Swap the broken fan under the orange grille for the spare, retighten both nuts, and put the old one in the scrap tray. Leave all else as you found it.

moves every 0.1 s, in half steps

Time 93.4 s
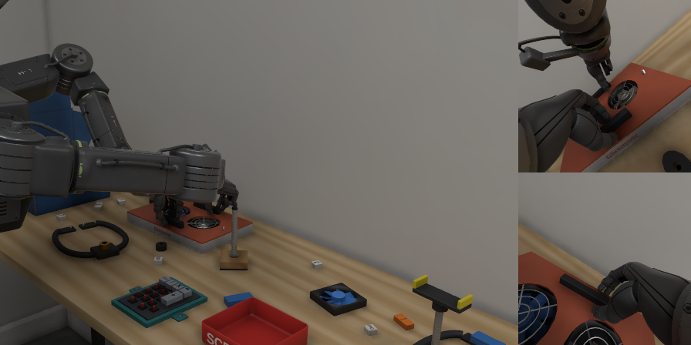C519 R476650623483595525566492575024t513521605i520557606m505558605r492534556l482533550e473594520 L450650604513598515436519425023t513478604i518442605m504442606r489442602l477440592e389566625

hold
Lt500502500
Rt500503500i500496500m500497500 L500504500503500499500t500499500i500503500m500503500r500504500l500503500
Rt500505500i500493500m500495500 Lt500496500i500505500m500506500r500506500l500505500
Rm500495500 Lt500497501i500505500r500506500l500505500
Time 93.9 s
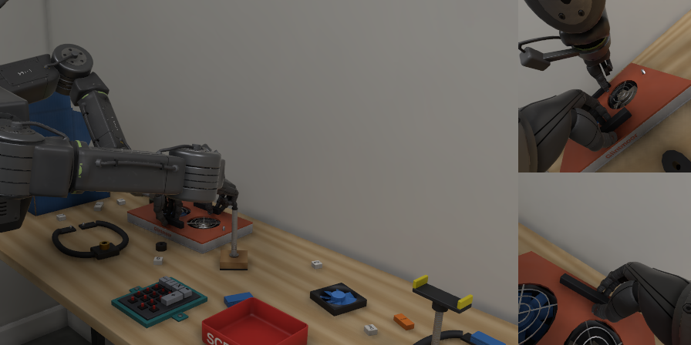C519 R476650623483595525566492575017t513524605i520553606m505555605r492534556l482533550e472594520 L450650604513598515436520426018t513476604i518445605m504445606r489446603l477443592e389567625

Rt499505500i500493500m500495500 Lt500497501i500505500m500506500r500506500l500505500
Rt499505500i500493500m500495500 Lt500497500i500505500m500506500r500506500l500506500
Rt499505500m500495500 Lt500496500i500505500m500506500r500501499l500506500
Rt500501500i500499499m500495500 Lt500495500i500502500m500500499l500506500
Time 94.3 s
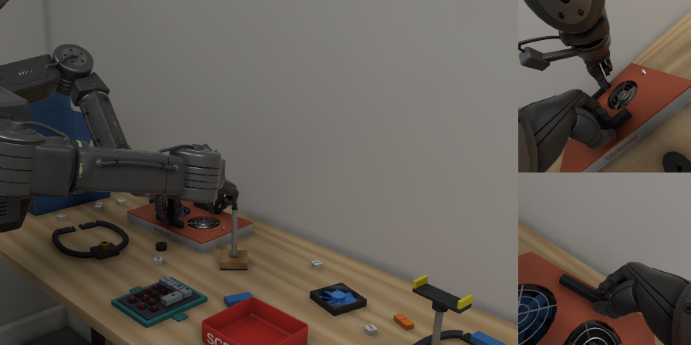C519 R477650623483595525566492575010t513527605i521549607m506549606r492534556l482533550e473594520 L451650604513598515436520426010t513472605i518450606m504450606r489449603l476450592e390567625

Rm500494500 Lt500499500i500502500m500502499r500502499l501506500
Rt501513496i498490497m499495498r500500499l501500499 L498502499t501491496i500507497m500506497
Rt502524491i497484495m499491495r500500497l501500498 Lt502481492i499514495m500510497r501504499
Rt504532485i496481493m499487492 Lt503473487i499517493m500511496r501505498
